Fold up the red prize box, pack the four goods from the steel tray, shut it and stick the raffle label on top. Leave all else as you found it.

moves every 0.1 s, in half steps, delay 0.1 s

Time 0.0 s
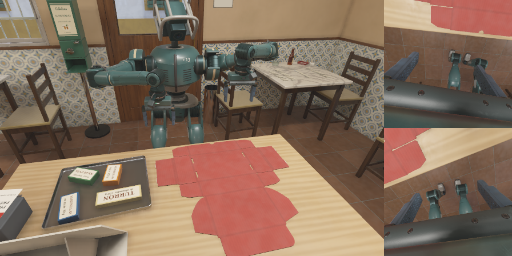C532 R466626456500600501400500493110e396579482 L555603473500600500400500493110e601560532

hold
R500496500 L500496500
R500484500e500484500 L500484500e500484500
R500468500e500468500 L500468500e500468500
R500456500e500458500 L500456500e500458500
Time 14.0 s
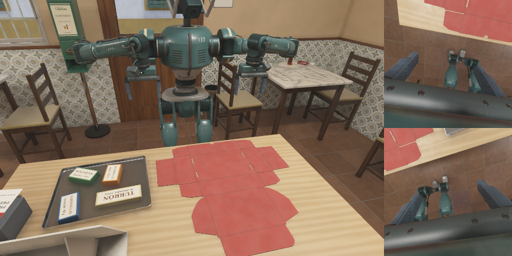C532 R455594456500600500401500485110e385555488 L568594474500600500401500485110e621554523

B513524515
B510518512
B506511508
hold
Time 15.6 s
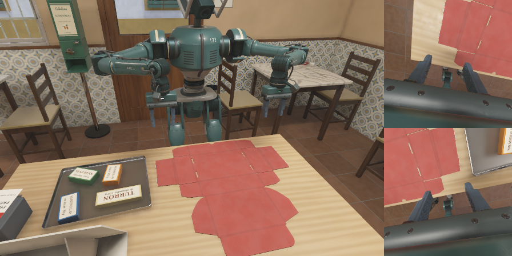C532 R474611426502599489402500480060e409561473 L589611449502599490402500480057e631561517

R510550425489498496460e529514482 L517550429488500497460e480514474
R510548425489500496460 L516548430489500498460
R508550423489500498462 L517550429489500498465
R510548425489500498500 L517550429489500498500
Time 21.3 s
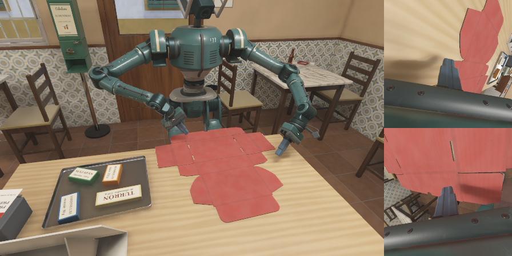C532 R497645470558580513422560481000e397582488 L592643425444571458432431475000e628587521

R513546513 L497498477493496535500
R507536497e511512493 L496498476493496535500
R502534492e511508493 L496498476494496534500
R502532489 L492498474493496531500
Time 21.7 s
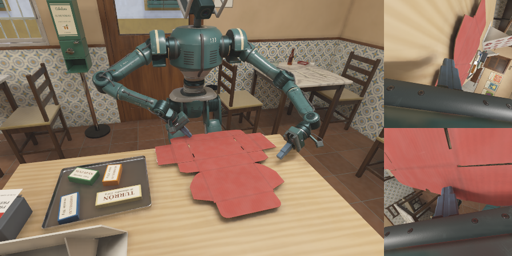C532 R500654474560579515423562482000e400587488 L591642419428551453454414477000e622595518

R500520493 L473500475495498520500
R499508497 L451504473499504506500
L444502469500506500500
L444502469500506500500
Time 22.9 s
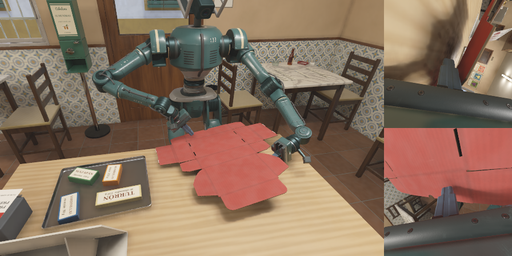C532 R503647470561578511424562479000e400585486 L572642407419538455467407481000e601596501

R546484416472498488500
R546484416470500487500e532506475
R542492422472500488500
R538500429477500488500
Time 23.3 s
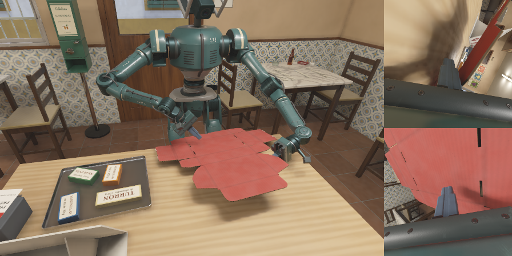C532 R513642453568574497430563466000e407587481 L572642406419538455467407481000e601597501

R527518451485500494500
R516532477
R509536489498500499500
R506532494
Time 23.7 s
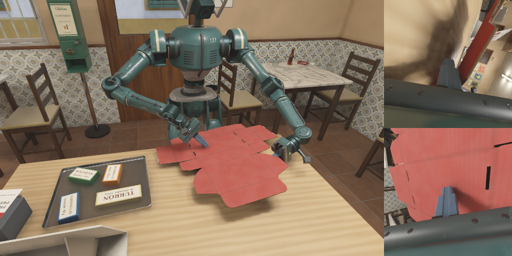C532 R519646442571569489433562458000e413590478 L572642406419538455467407481000e601597501

R502530497
R498530499
R497526501
hold
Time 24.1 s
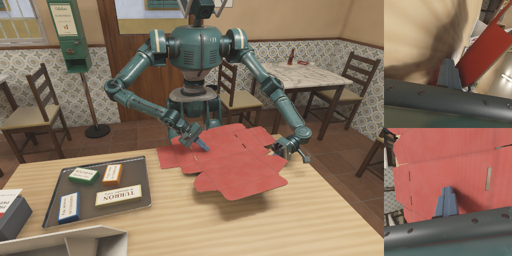C532 R520650441572568489435563457000e415593478 L572643407419538455467407481000e601597501

hold
hold
L500494500499500502500
L498474511495502509500
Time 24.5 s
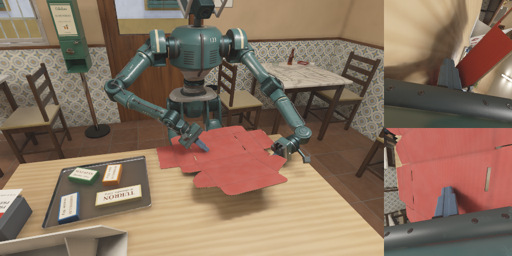C532 R520650441573568489435563457000e415593478 L572642407419538455467407482000e601597501

L495452525491504515500e552512542
L491444534490508520500e547510542
L490446540490514520500e531506530
L488450544495518513500
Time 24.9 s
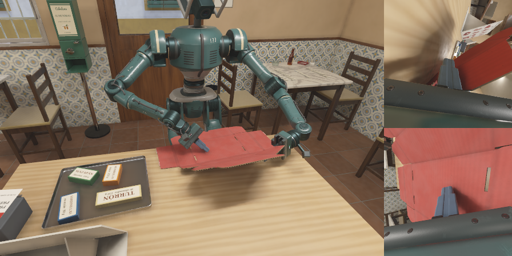C532 R520650441572568489435563457000e415593478 L570634412415527456476404488000e609599508

L487456548499522506500
L486464555501524503500
L484472558500524500500
L482480561500522500500
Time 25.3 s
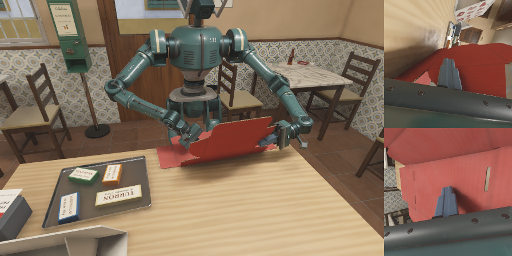C532 R520651441572568489435563457000e415593478 L568624422407521469481402493000e615598513

L484488562500516500500
L486496559500510500500
L487504553502506501500e528500540
L487508548
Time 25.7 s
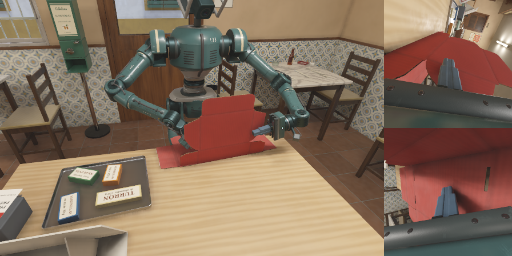C532 R520651441572568489435563457000e415593478 L564621436404521480479402496000e621598521

L494510541
L520502498
L550496451
L568500433501502491500
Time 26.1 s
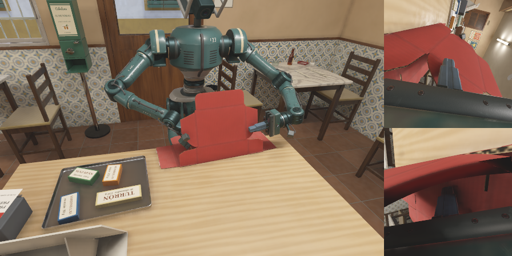C532 R520651441572568489435563457000e415593478 L565622442404521481480402496000e625598527

L573510441503502483500
L578522451505500475500
L576536462506498471500
L559556479507492469500
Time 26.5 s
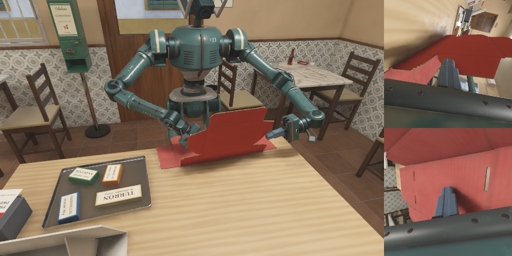C532 R520651441572568489435563457000e415593478 L580624430407531482469405494000e618593512

L535580495509488470500
L523594509507484472500e519514527
L513588513505484475500e523516535
L507556509505490484500
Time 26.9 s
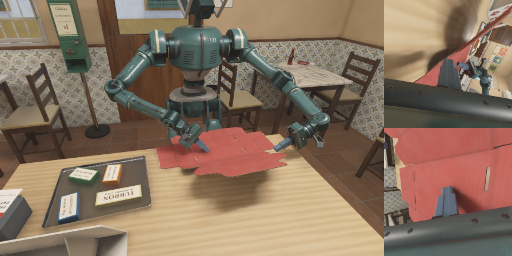C532 R520651441572568489435563457000e415593478 L589640428417551477450414486000e617592511

L501520503
hold
hold
L471506494
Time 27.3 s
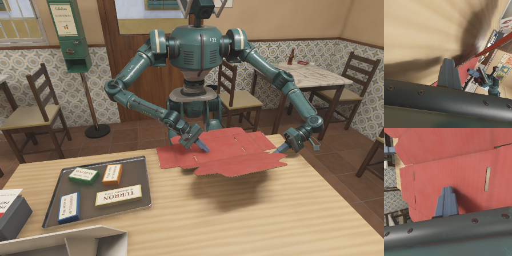C532 R520651441572568489435563457000e415593478 L590647429422557475445418482000e619593514

L444508492
L450494514500504500500
L475476538498508499500
L479470546490506489500
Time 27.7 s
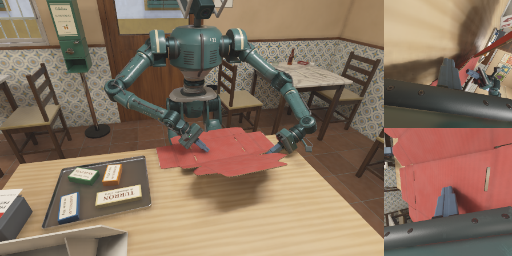C532 R520651441573568489435563458000e415593478 L582647430422558476445418483000e620595516

L472470539482502480500
L466472529480498474500
L467478520482496471500e532464528
L468484511485496467500
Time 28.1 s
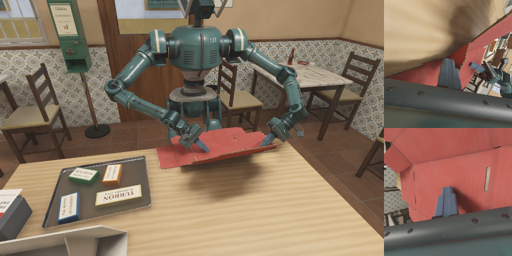C532 R520651441572568489435563457000e415593478 L576640439430565470434425492000e630590527

L466488506486496468500
L468490499489494468500
L472494493492490467500
L474496489492488467500
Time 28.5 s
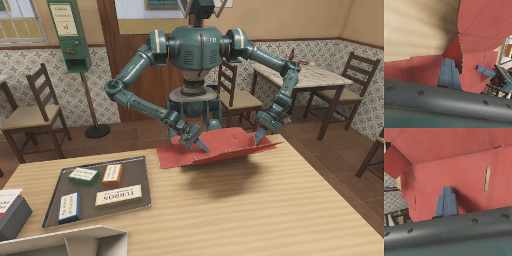C532 R520651441572568489435563457000e415593478 L570638440450576459417444496000e633583528

L475498487493488465500
L473502484494488466500
L470506480495486469500
L469512474496486472500
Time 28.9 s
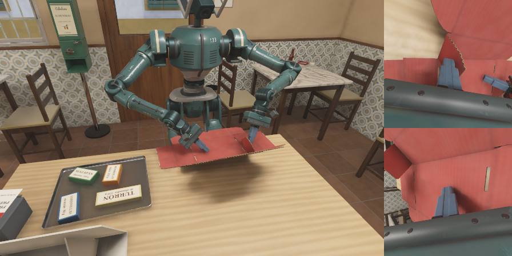C532 R520651441572568489435563457000e415593478 L564637438475584451406466491000e628583519

L470520468497488475500
L472532465499492483500
L476538467501496491500
L485526479502498497500
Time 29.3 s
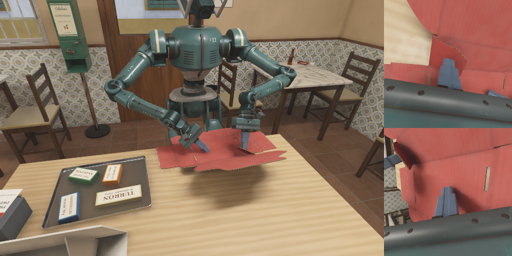C532 R520651441572568489435563457000e415593478 L557641431495585447403483483000e618586508

L495510492
hold
R497510501 L501498503
R499494502 L497474521e514484504
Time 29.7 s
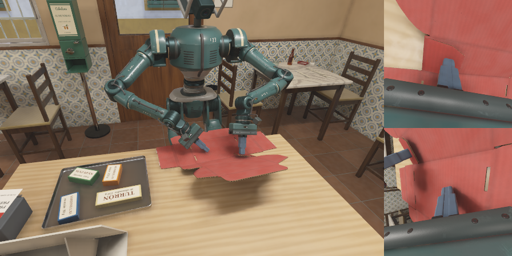C532 R520651441572568489435563457000e415593478 L555644429497585448403485482000e614588505

R498478503502500504500 L492450544
R501474510507500511500 L488446558502500501500
R502482515514502520500 L484454565504500505500
R504496516519502523500e528476473 L481474568512500514500
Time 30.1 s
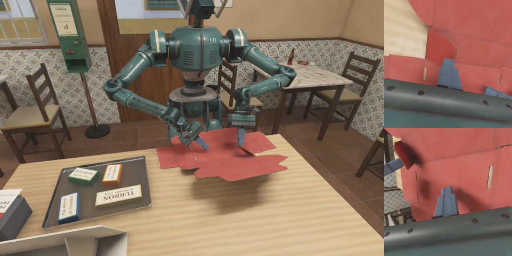C532 R520647442569571491432561459000e415591477 L554636437496585448403485482000e618584507

R504504516521500527500 L475494569522502522500
R505506519521500527500 L470508570526502527500
R507506520521500527500 L469512572525502529500e519508527
R505506519521500527500 L468514574525502529500e518510529
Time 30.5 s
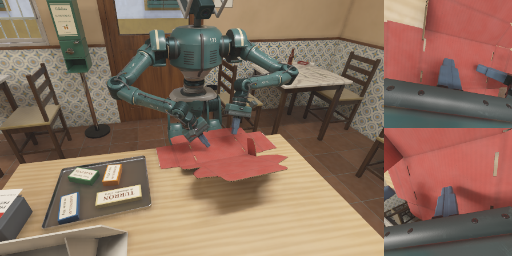C532 R521647446555584502421552468000e422587471 L549633452483590460406473480000e623585512

R505506519521500527500 L468516574526502527500e516512528
R505506519520500528500 L469516572526500527500e515514530
R505506519519502527500 L467520571523500528500e514518534
R504508516515502521500 L469526568510494527500
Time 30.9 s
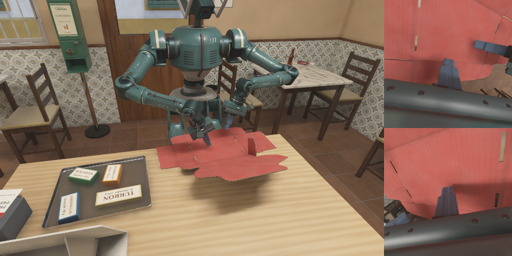C532 R522648450536592516411539476000e433584466 L541636469464590478413458474000e627587519

R503512511512500514500 L469532563499484525500
R503514507 L469534560492478525500
R502518504 L468538558487478525500
R502518501500500500500 L472540551486476524500
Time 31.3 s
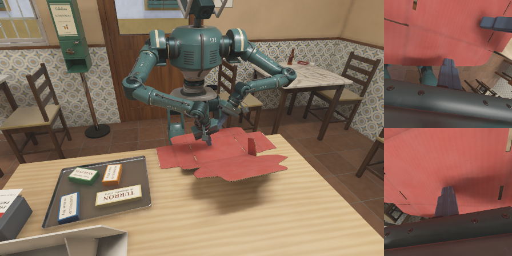C532 R523651453526594524407531480000e440584464 L534643483448582474426442465000e630594531

R500520500 L477544542486476524500
R500520500 L487548522487474522500
L496552502486472520500
L500554496484472519500
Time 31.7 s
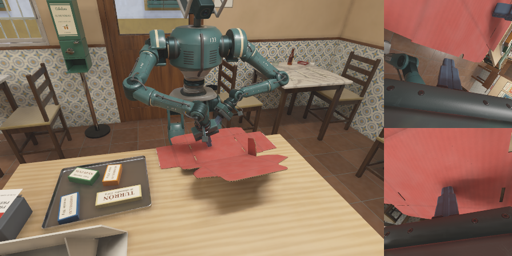C532 R523652453526594524407531479000e440585464 L529652492441568456446427459000e628604548

L499552497484476516500
L501532498490486508500
hold
L503502495500498500500
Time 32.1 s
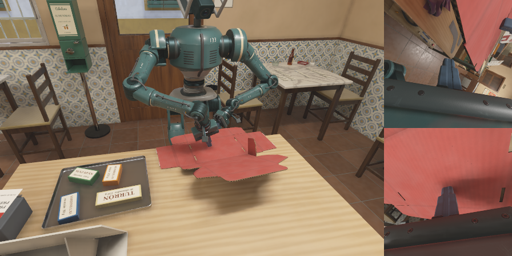C532 R523652453526594524407531479000e440585464 L529662491443556440462417459000e622613564

hold
L500502496500498500500
L502500478497490501500e488512500
L503498460496482502500
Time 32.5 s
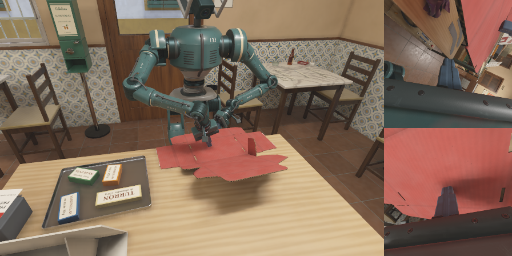C532 R523652453526594524407531479000e440585464 L529662491444556439462417459000e621614564

L504486458498482503500
L501470470498486503500
L501456487499492502500
L501448494
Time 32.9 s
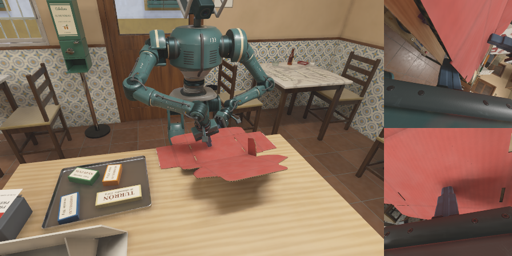C532 R523652453526594524407531480000e440585464 L530659484450553431469415457000e617618565

L501446491
L502446485
L505448475505506496500
L508450467510514492500
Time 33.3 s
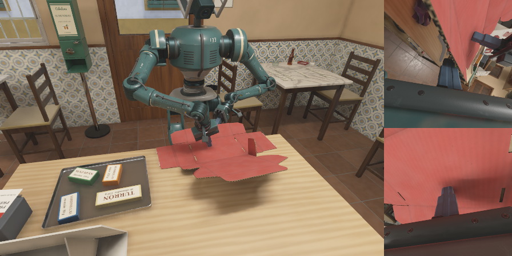C532 R523652453526594524407531480000e440585464 L530648482451553431470415456000e619616562

L509458461513520489500
L513466454514522488500e529446408
L512472449513524487500
L513482443512522488500
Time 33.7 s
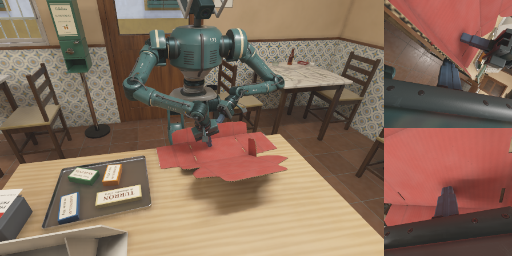C532 R523652452526594524407531480000e440585464 L532639475448564443457423453000e625607545

L516494442512520488500
L515502448509518489500
L503500490498502499500
L496498535491488507500
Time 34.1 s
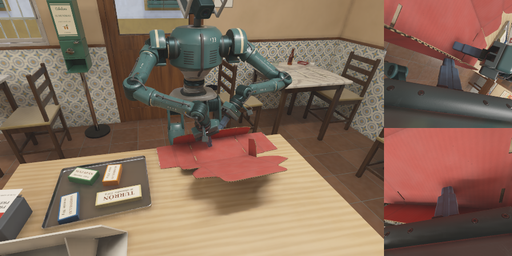C532 R524652452526594523407531480000e440585464 L535637465446573458442432455000e626599530

L498502546496498502500
L507508535505516491500
L512512526509526485500
L514512527509528482500
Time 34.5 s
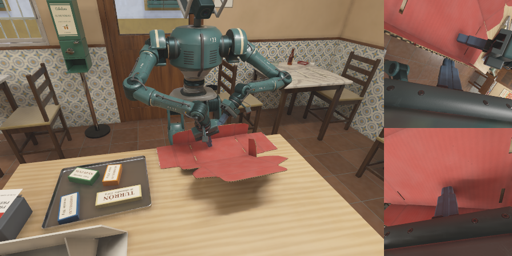C532 R524652452526594523407531479000e440585464 L534637473445572458442431457000e628599535

L513514529509528482500
L513512529509528485500e506476482
L513512529509528485500e506476482
L516512528510528483500
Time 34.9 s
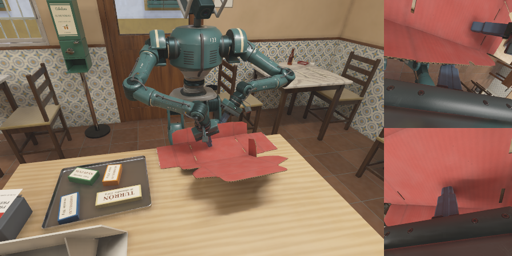C532 R524652452526594524407531479000e440585464 L537640479448581474426442467000e630594532

L523512528508524484500
L535514528506518482500
L557518525501508482500
L575520519494498483500
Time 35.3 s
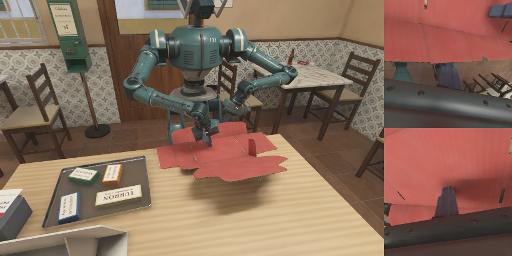C532 R524652452526594524407531479000e440585464 L542642486456589487414454479000e632590531

L585522518492494481500
L580522515494494483500
L549514508497496489500
L517504503
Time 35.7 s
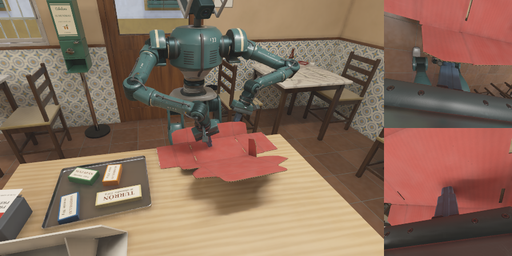C532 R524652452526594524407531479000e440585464 L559647490468593482409465478000e638584543

hold
hold
L499502497
hold
L507500488494502499500
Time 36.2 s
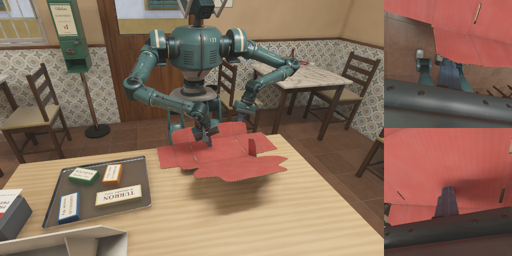C532 R524652452526594524407531479000e440585464 L561647491470594481409466478000e638584544

L523498469482502494500
L533494457480502495500
L530486450485502498500
L520480447493502500500
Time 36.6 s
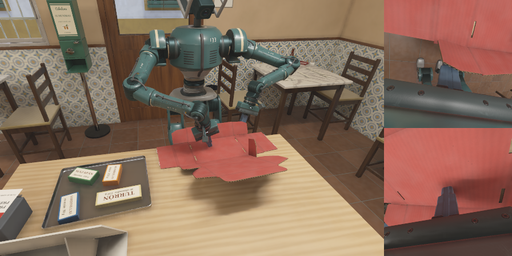C532 R524652452526594524407531479000e440585464 L566646484472592472407466483000e639582546

L510478445501502503500
L497478447509500505500
L485482447514500508500e483506446
L472486453515500509500e479504438
